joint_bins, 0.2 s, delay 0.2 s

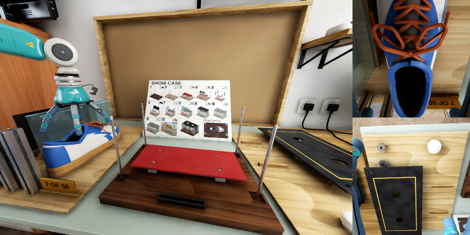R joints 97 91 -76 124 111 -90 7, 363 -333 263, 1 -1 -100, 68 73 0, 126, tips 0 -71 123, 96 0 108, 0 71 123, -96 0 109. L joints 72 79 -73 98 -86 80 -7, 467 409 121, 0 1 -100, 75 -66 -1, 126, tips 0 83 117, 83 0 117, 0 -82 117, -82 0 117. Torso joints 386. Base. Head 12 17. Camera 169 19 263, 94 19 -30, 20 -98 0

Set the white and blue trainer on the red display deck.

128 128 128 128 128 128 128 255 128 128 128 128 128 128 128 128 128 128 128 128 121 124 126 125 123 120 128 255 128 128 128 128 128 128 128 128 128 128 128 128 128 128 128 128 128 128
